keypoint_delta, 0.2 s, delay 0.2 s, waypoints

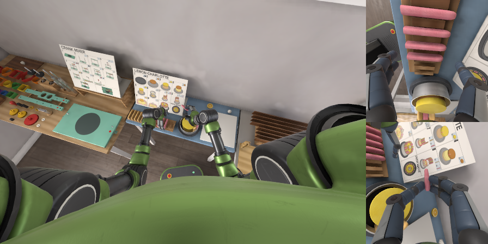R 28 734 425, -35 50 79, 33 -72 61, 5, tips 0 -11 145, 12 12 146, -12 11 147. L -139 878 412, 14 99 -3, 28 -1 96, 117, tips 0 68 146, 12 -66 147, -12 -66 147. Base. Camera 933, 0 91 42, 100 0 0

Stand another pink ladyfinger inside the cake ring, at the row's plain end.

R520485502541529490504536478t500511495i500491497m500489496 L500500500501499504498499495t500499500i500500500m500499500 B500500500
